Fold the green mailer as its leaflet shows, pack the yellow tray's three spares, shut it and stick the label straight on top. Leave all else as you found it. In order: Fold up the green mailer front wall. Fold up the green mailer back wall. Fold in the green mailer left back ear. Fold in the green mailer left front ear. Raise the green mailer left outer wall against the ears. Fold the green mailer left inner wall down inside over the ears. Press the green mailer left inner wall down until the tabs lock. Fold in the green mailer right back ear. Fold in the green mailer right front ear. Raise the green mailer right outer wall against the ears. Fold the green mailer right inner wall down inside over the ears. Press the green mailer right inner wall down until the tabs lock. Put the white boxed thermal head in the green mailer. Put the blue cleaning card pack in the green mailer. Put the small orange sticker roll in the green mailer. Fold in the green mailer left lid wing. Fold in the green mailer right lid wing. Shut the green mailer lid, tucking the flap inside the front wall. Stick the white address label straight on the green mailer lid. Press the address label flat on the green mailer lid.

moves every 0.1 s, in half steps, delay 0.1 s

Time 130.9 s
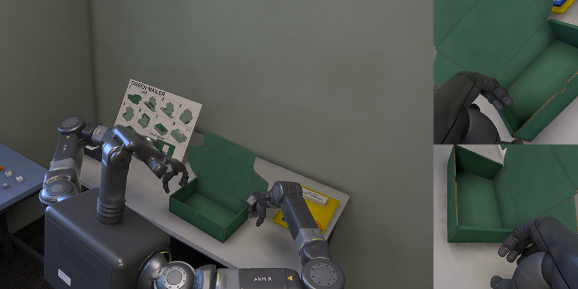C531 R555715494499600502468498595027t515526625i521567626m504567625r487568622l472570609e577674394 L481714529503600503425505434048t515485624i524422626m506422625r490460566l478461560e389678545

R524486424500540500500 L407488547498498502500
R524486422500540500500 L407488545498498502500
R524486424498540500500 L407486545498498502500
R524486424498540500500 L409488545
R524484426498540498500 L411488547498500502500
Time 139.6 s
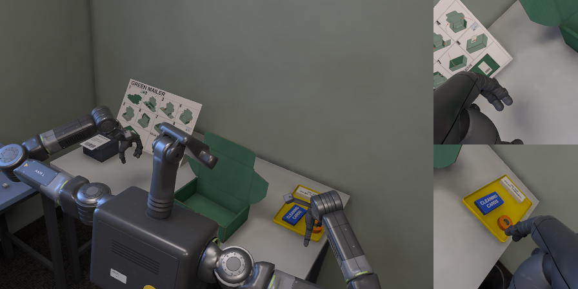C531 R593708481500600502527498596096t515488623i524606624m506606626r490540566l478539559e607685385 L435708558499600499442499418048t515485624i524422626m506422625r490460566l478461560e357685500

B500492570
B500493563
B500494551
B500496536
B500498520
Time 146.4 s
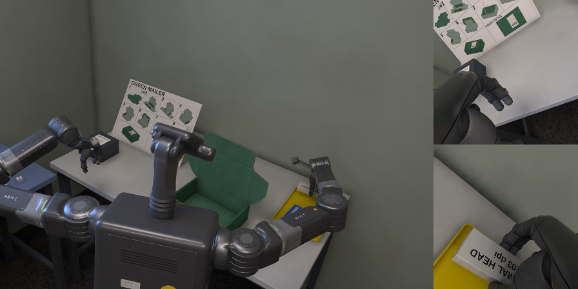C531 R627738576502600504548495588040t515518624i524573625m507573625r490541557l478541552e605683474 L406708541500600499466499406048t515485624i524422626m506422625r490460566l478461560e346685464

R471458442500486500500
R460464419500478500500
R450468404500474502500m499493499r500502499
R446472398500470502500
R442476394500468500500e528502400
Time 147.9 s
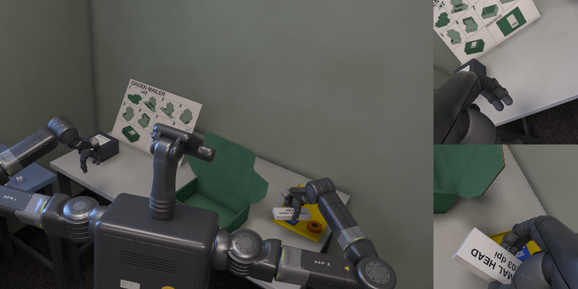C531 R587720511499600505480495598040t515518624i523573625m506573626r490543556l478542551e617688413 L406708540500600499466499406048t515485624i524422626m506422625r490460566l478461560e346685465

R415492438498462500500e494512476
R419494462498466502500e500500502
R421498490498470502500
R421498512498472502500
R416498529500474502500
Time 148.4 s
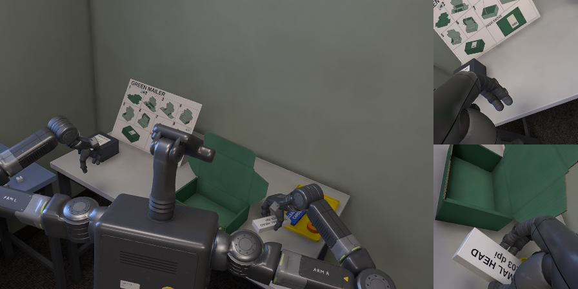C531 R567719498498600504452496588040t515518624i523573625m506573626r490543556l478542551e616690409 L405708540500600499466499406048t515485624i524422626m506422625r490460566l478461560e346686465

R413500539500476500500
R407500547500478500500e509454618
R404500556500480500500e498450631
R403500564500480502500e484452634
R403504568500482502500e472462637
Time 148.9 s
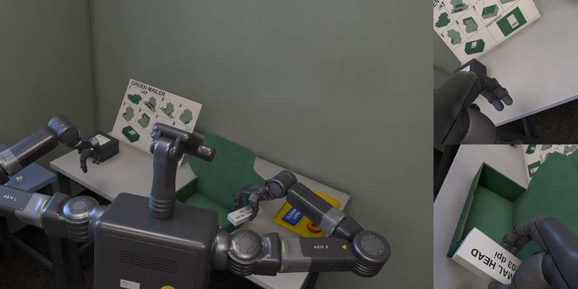C531 R544719508498600503435496576040t515518624i523573625m506573626r490543556l478542551e618680435 L406708541500600500466499406048t515485624i524422626m506422625r490460566l478461560e346685464

R407502573502484502500e458464632
R412504577502486500500t499513498
R412502581502486500500
R418504585500488500500
R423504588500488502500
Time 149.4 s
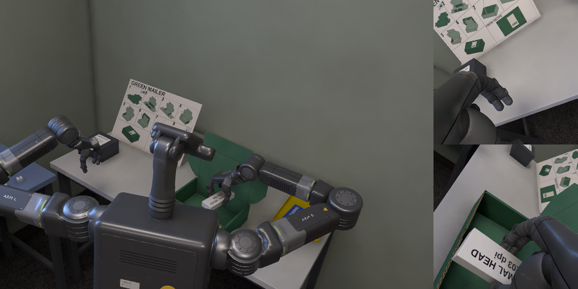C531 R521721526497600503425496566040t514518624i523573625m506573626r490543556l478542551e607672468 L405708541500600499466499406048t515485624i524422626m506422625r490460566l478461560e346685464

R425506592502490502500e429502592
R443504573502492502500e441498567
R471500538e467498535
R497496510
Rt502513498i500494499m500493498
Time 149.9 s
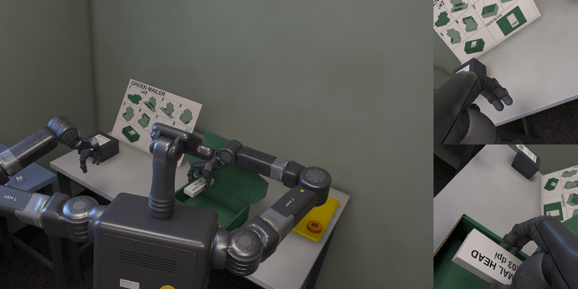C531 R505722545497600502420496560040t514518624i523573625m506573626r490543556l478542551e592672488 L405708541500600499466499406048t515485624i524422626m506422625r490460566l478461560e346685465

hold
hold
hold
hold
R504498498
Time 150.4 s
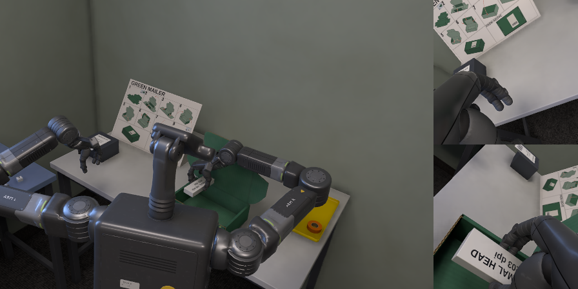C531 R505722545496600502420496560040t515518624i524573625m506573626r490543556l478542551e593672488 L405708541500600499466499406048t515485624i524422626m506422625r490460566l478461560e346685465

hold
hold
hold
R504528500
R506558502
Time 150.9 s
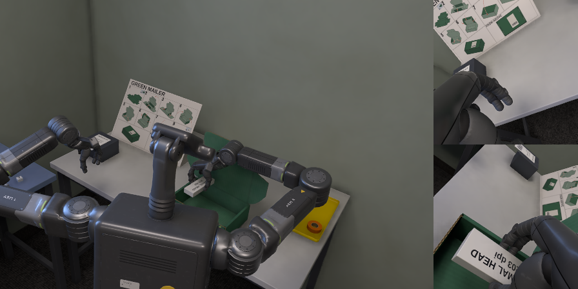C531 R505722545496600502420496560040t515518624i524573625m506573626r490543556l478542551e593672488 L405708541500600499466499406048t515485624i524422626m506422625r490460566l478461560e346685465

R508582499
R504578500
R502574498e495530508
R500562498
R500544498
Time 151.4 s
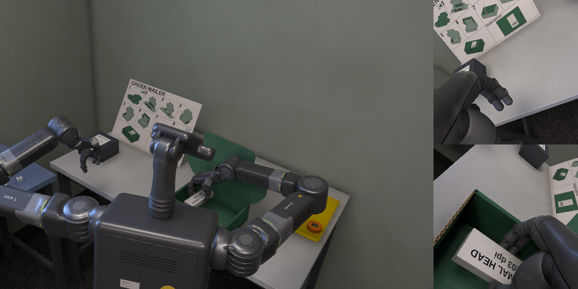C531 R506740545496600502420496560040t515518624i524573625m506573626r490543556l478542551e593681489 L405708541500600499466499406048t515485624i524422626m506422625r490460566l478461560e346685465

R502530498
R502514498
hold
hold
hold
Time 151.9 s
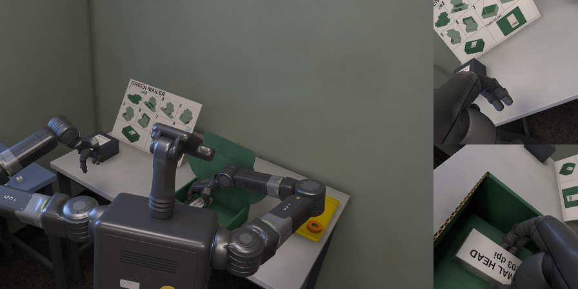C531 R506748545496600502420496560040t515518624i524573625m506573626r490543556l478542551e593684490 L405708541500600499466499406048t515485624i524422626m506422625r490460566l478461560e346685464

hold
hold
R502496498
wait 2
Rt501507499i499497499m500497499
Rt499500500i500499500m500499500
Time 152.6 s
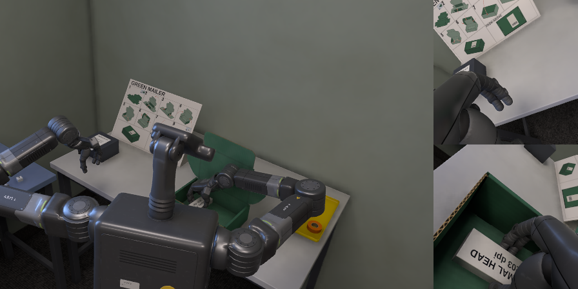C531 R506747545496600502420496560040t515518624i524573625m506573626r490543556l478542551e593684490 L405708541500600499466499406048t515485624i524422626m506422625r490460566l478461560e346685465

Rt500499500i500501500m500501500
Rt500499500i500502500m500502500
Rt500499500i500503500m500503500
Rt500498500i500503500m500503500
Rt500496500i500503500m500503500
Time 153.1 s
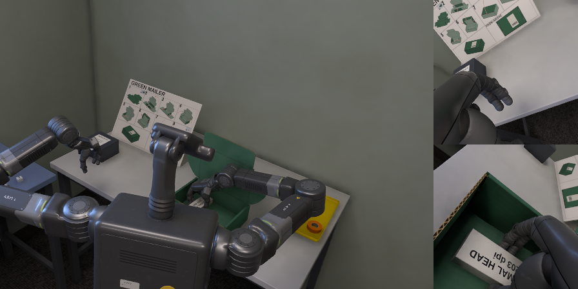C531 R506747545496600502420496560045t515516624i524575625m506575626r490543556l478542551e593684490 L405708541500600499466499406048t515485624i524422626m506422625r490460566l478461560e346685465

Rt500498500i500503500m500504500r500498502l500499502
Rr500499504
Rt500501500m500501500r500498507l501498505
Rl500499504
Rr500500504l500500503
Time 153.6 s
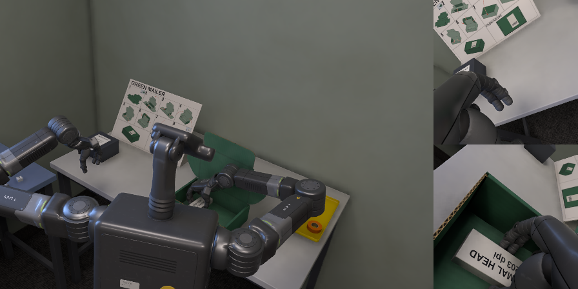C531 R506747545496600502420496560051t515513624i524579625m506580626r490542560l478541554e593684490 L405708541500600499466499406048t515485624i524422626m506422625r490460566l478461560e346685465

Rr500500502l500500502
Rr500500502
hold
R502490498r500500502l501500501
R502452496r500499501
R506408496r500499501l500500501
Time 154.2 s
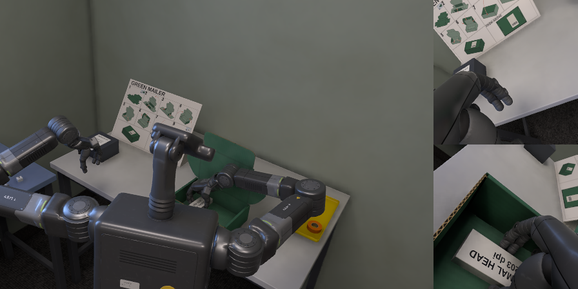C531 R506747545496600502420496560051t515514624i524579625m506579626r490541565l478540558e593684490 L405708541500600499466499406048t515485624i524422626m506422625r490460566l478461560e346685465

R513382489l500499501e511442481
R519386485
R515426487
R508468493
hold
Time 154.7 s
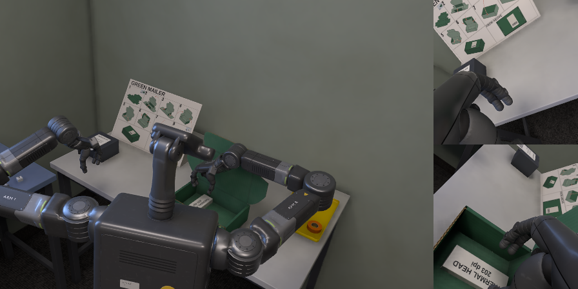C531 R509724543496600503420495560050t515514624i524579625m506579626r490540566l478539559e596673485 L405708541500600499466499406048t515485624i524422626m506422625r490460566l478461560e346685464

hold
hold
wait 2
R502500498
hold
hold
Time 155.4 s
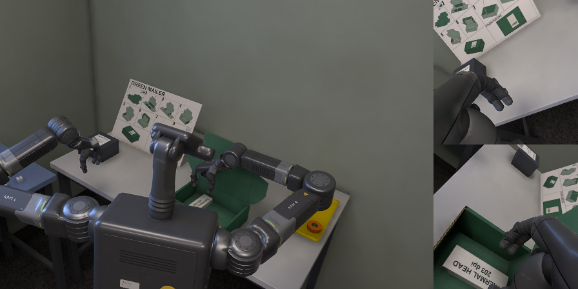C531 R509724543496600502420496560050t515514624i524579625m506579626r490540566l478539559e596673485 L405708541500600499466499406048t515485624i524422626m506422625r490460566l478461560e346685465

hold
R529494460t500498500i500503500m500503499
R554488426t500492500i500509500m500508499
R573484406t500490500i500511500m500511500
R575486406i500508500m500508500e563506401
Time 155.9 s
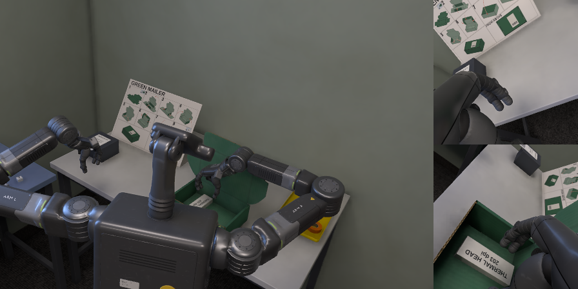C531 R515723534496600503420496560060t515510625i524585625m506584625r490540566l478539559e601674479 L405708541500600499466499406048t515485624i524422626m506422625r490460566l478461560e346685465

R579488412e558506391
R582488417
R588490421
R591492427
R597492432
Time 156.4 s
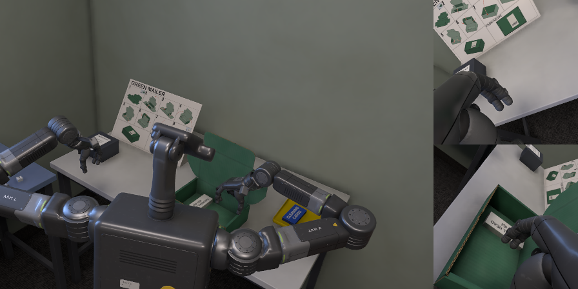C531 R535720514496600503420495560071t515504624i524590625m506590625r490540566l478539559e615677452 L405708541500600499466499406048t515485624i524422626m506422625r490460566l478461560e346685464

R598494438
R598494448
R595496457
R588496467
R580498476
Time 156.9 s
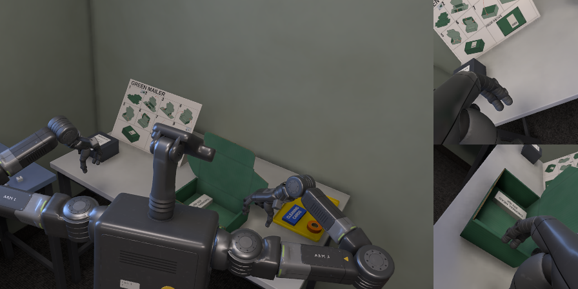C531 R559719500496600503420495560071t515504624i524590625m506590625r490540566l478539559e618685422 L405708540500600499466499406048t515485624i524422626m506422625r490460566l478461560e346685464

R573500488
R572504502
R574508528
R574512550
R572518573
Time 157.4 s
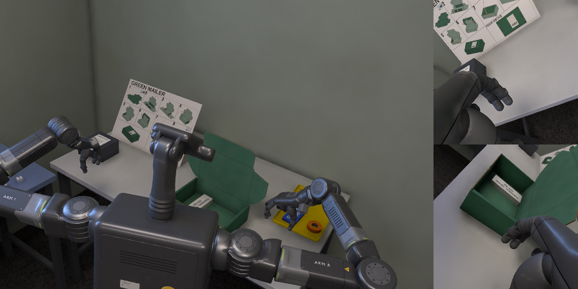C531 R577720501496600503420495560071t515504624i524590625m506590625r490540566l478539559e617687414 L405708540500600499466499406048t515485624i524422626m506422625r490460566l478461560e346685464

R569520585
R564520595
R558520600e503482590
R552522600e497478594
R548518603e489482595
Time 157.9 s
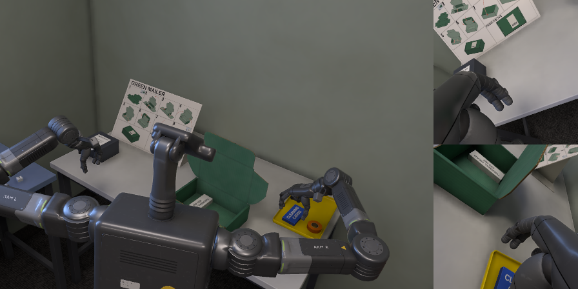C531 R594725523495600502420495560071t515504624i524590625m506590625r490540566l478539559e618684432 L406708541500600499466499406048t515485624i524422626m506422625r490460566l478461560e346685464

R546520603
R538516597
R523512564
hold
hold
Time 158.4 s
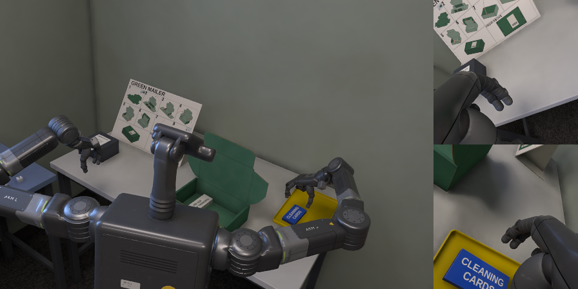C531 R603730545496600502420496560071t515504624i524590625m506590625r490540566l478539559e614682456 L406708541500600499466499406048t515485624i524422626m506422625r490460566l478461560e346686465

hold
hold
hold
R498498502
hold
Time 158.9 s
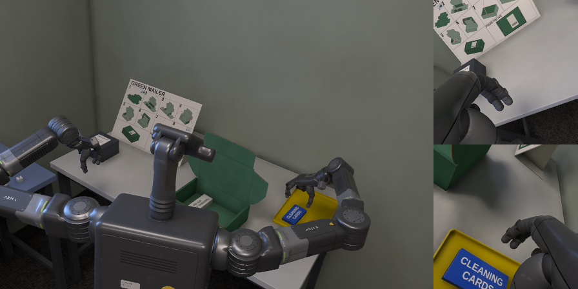C531 R603730544496600502420496560071t515504624i524590625m506590625r490540566l478539559e614682456 L406708541500600499466499406048t515485624i524422626m506422625r490460566l478461560e346686465

hold
hold
R498524496
R500550496
R500562496
R502552498
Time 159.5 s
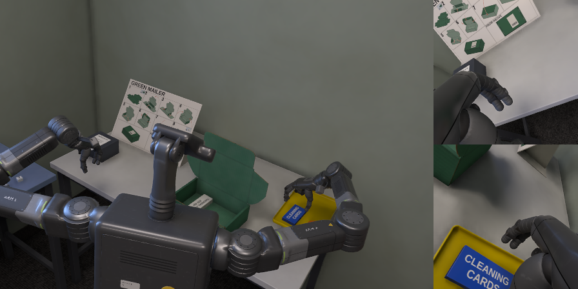C531 R602736544496600502420496560072t515504624i524590625m506590625r490540566l478539559e614684456 L406708541500600499466499406048t515485624i524422626m506422625r490460566l478461560e346686465

R500542498
R500536500
R498530500e496502504
R500524498e498502504
R500512498
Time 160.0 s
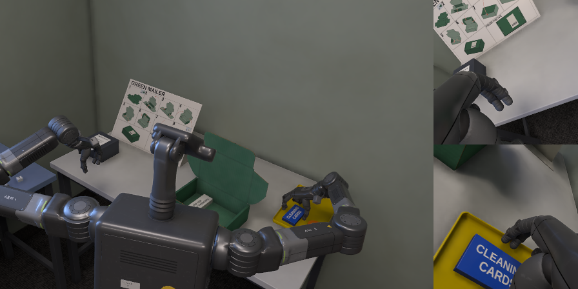C531 R602746545496600502420496560071t515504624i524590625m506590625r490540566l478539559e614688457 L406708541500600499466499406048t515485624i524422626m506422625r490460566l478461560e346686465

hold
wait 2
R500500498t500503500i500497500m500497500
Rt500505500i500495500m500495500
Rt500505500i500495500m500495500
Rt500505500i500495500m500495500
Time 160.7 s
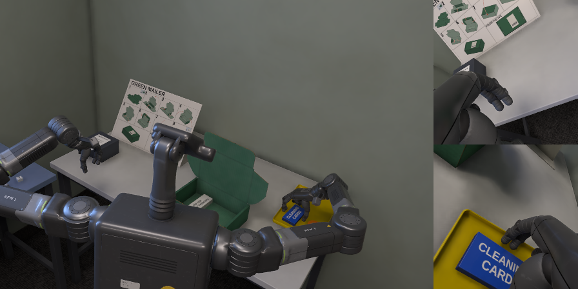C531 R602748544496600502420496560069t515504624i524588625m506588625r490540566l478539559e614688457 L406708541500600499466499406048t515485624i524422626m506422625r490460566l478461560e346685465

Rt500505500i500495500m500495500
Rt500505500i500495500m500495500
Rt500506500i500495500m500495500
Ri500495500m500495500
Rt500506500i500495500m500495500
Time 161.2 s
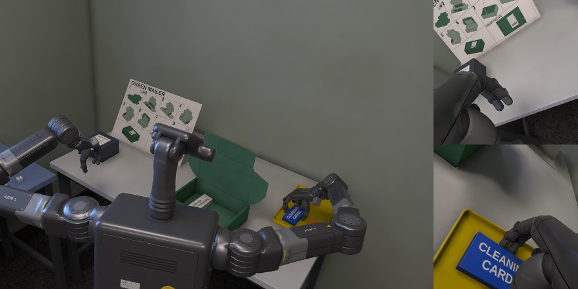C531 R603748544497600502420496560058t515508624i524581625m506581625r490540566l478539559e614688457 L406708541500600499466499406048t515485624i524422626m506422625r490460566l478461560e346685465

Ri500495500m500495500
Rt500503500i500499500m500499500
Rt501508500i500498500m500498500r500500499l501500499
Rt501514499i499496499m500496499r500500497l501500497
Rt501515499i499494499m500495498
Rt501516499i499493499m500493498r500500497
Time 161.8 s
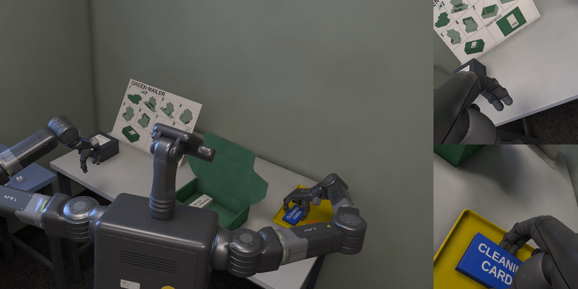C531 R602748544497600502420496560051t515511624i524577625m506577625r490540564l479539557e614688457 L406708541500600499466499406048t515485624i524422626m506422625r490460566l478461560e346685465

Rr500500497l501500498
Rl501501498
Rr500500497l500501498
Ri500493499r500500497l500500498
hold
R500480500r500501497l500501498
R500442500
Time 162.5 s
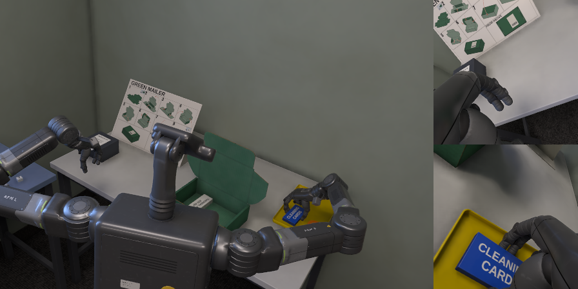C531 R603748544497600502420496560050t515511624i524576625m507576625r490540559l479540553e614688457 L406708541500600499466499406048t515485624i524422626m506422625r490460566l478461560e346685465

R496416494502500500500
R488418481502502500500
R477436456500506500500i499493499r499501499l500501499
R464446429500510500500
R451454410500514500500
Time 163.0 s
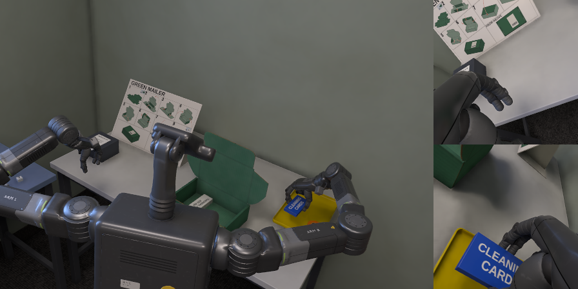C531 R600732541497600503421496561050t515511624i524576625m507576625r490541557l479541552e616684451 L406708541500600499466499406048t515485624i524422626m506422625r490460566l478461560e346685465

R444462400500518500500r500502499
R440468398500520502500
R438472398500520502500
R434474401498522502500
R430478403498524500500
